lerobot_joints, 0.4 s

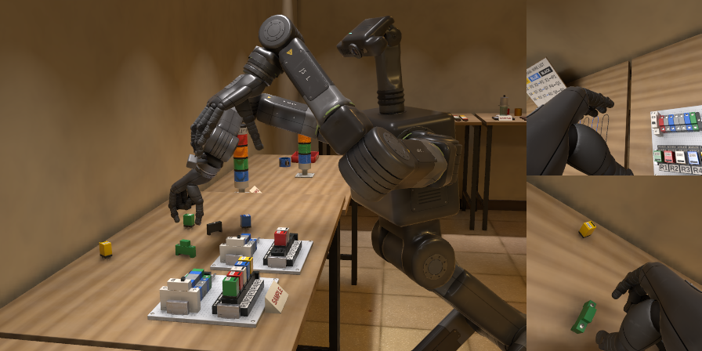R joints 116 26 -112 102 72 -90 117, 532 -140 98, -1 0 -100, 75 -66 -1, 31, tips 15 15 125, 15 79 126, 6 43 74, -10 40 66, -21 39 59. L joints 104 45 -50 103 73 -112 48, 487 233 337, 0 0 -100, -100 0 0, 96, tips 15 12 123, 21 -106 124, 4 -106 125, -13 -107 122, -28 -104 102. Torso joints 223. Base. Camera 689 1307 502, -24 -95 -20, -97 25 -3
{"right_j1.pos": 116.1, "right_j2.pos": 26.3, "right_j3.pos": -112.3, "right_j4.pos": 102.2, "right_j5.pos": 71.9, "right_j6.pos": -89.6, "right_j7.pos": 116.6, "right_grip.pos": 32, "right_thumb_x.pos": 14.8, "right_thumb_y.pos": 15.1, "right_thumb_z.pos": 124.5, "right_index_x.pos": 15.1, "right_index_y.pos": 78.6, "right_index_z.pos": 125.8, "right_middle_x.pos": 6.1, "right_middle_y.pos": 43.4, "right_middle_z.pos": 74.4, "right_ring_x.pos": -10.2, "right_ring_y.pos": 39.8, "right_ring_z.pos": 66.0, "right_little_x.pos": -21.1, "right_little_y.pos": 38.9, "right_little_z.pos": 59.3, "left_j1.pos": 104.2, "left_j2.pos": 45.0, "left_j3.pos": -50.0, "left_j4.pos": 102.9, "left_j5.pos": 73.2, "left_j6.pos": -111.5, "left_j7.pos": 47.7, "left_grip.pos": 100, "left_thumb_x.pos": 15.1, "left_thumb_y.pos": 12.0, "left_thumb_z.pos": 123.1, "left_index_x.pos": 21.1, "left_index_y.pos": -105.7, "left_index_z.pos": 124.2, "left_middle_x.pos": 4.0, "left_middle_y.pos": -106.2, "left_middle_z.pos": 125.3, "left_ring_x.pos": -12.5, "left_ring_y.pos": -106.9, "left_ring_z.pos": 121.5, "left_little_x.pos": -28.1, "left_little_y.pos": -104.4, "left_little_z.pos": 102.2, "t1.pos": 223.3, "forward.pos": 0.0, "left.pos": 0.0, "turn_left.pos": 0.0}

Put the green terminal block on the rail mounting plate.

{"right_j1.pos": 113.9, "right_j2.pos": 25.6, "right_j3.pos": -115.1, "right_j4.pos": 101.1, "right_j5.pos": 69.0, "right_j6.pos": -86.6, "right_j7.pos": 118.7, "right_grip.pos": 33, "right_thumb_x.pos": 14.8, "right_thumb_y.pos": 15.2, "right_thumb_z.pos": 124.6, "right_index_x.pos": 15.1, "right_index_y.pos": 78.6, "right_index_z.pos": 125.8, "right_middle_x.pos": 6.1, "right_middle_y.pos": 43.5, "right_middle_z.pos": 73.8, "right_ring_x.pos": -10.3, "right_ring_y.pos": 40.0, "right_ring_z.pos": 65.4, "right_little_x.pos": -20.8, "right_little_y.pos": 38.8, "right_little_z.pos": 59.3, "left_j1.pos": 104.2, "left_j2.pos": 45.0, "left_j3.pos": -49.9, "left_j4.pos": 102.9, "left_j5.pos": 73.3, "left_j6.pos": -111.6, "left_j7.pos": 47.7, "left_grip.pos": 100, "left_thumb_x.pos": 15.1, "left_thumb_y.pos": 12.0, "left_thumb_z.pos": 123.1, "left_index_x.pos": 21.1, "left_index_y.pos": -105.7, "left_index_z.pos": 124.2, "left_middle_x.pos": 4.0, "left_middle_y.pos": -106.2, "left_middle_z.pos": 125.3, "left_ring_x.pos": -12.5, "left_ring_y.pos": -106.9, "left_ring_z.pos": 121.5, "left_little_x.pos": -28.1, "left_little_y.pos": -104.4, "left_little_z.pos": 102.2, "t1.pos": 223.0, "forward.pos": 0.1, "left.pos": 0.0, "turn_left.pos": 0.0}
